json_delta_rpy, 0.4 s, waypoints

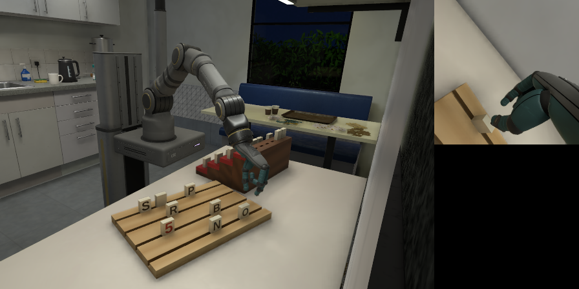R 605 -248 946, -3 -19 -98, 98 -21 1, 11, tips 12 23 105, 13 56 106, 6 37 62. Base. Camera 848 -833 1274, -49 81 -32, 85 52 4

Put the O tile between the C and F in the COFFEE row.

{"arm": {"position": {"x": -8.6, "y": -17.5, "z": -19.3}, "rotation": {"roll": -1.0, "pitch": 0.5, "yaw": -6.5}, "thumb": {"thumb_x": 0.1, "thumb_y": -0.4, "thumb_z": 0.0}, "index": {"index_x": 0.0, "index_y": -0.1, "index_z": 0.0}, "middle": {"middle_x": 0.0, "middle_y": 0.1, "middle_z": -0.3}}, "base": {"forward": 0.0, "left": -0.1, "turn_left": 0.0}}
